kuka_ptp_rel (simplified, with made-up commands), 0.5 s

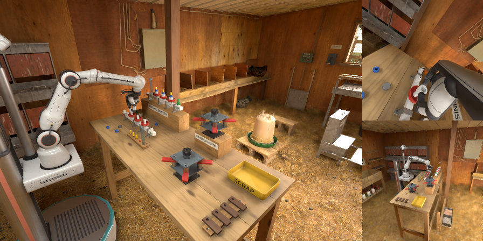R joints 3 24 82 13 93 -127, 632 116 975, 0 5 -100, 6 100 5, 10, tips 25 44 154, 25 87 157, 9 64 90, -14 60 80, -31 59 73. Torso joints 402. Base. Camera 77 -1236 1522, 56 72 -41, 79 -61 0

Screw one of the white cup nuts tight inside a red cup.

PTP_REL {A1 -0.12, A2 0.94, A3 2.42, A4 1.71, A5 -3.30, A6 -0.73}
GRIP(0.0)
